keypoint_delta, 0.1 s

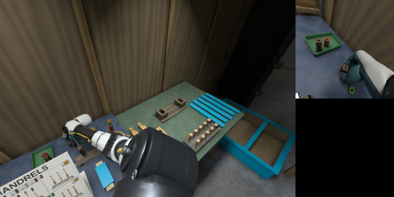R -467 739 444, -10 97 -24, -93 0 37, 4, tips 15 33 124, 15 62 125, 7 44 68, -9 40 61, -21 40 55. Base. Head -79 40. Camera 1559, 0 64 77, 100 0 0

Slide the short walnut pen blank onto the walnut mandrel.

R500499500496500502504500499t502516494i503485495m500500497r499500497l500500498 B500500500 E501500
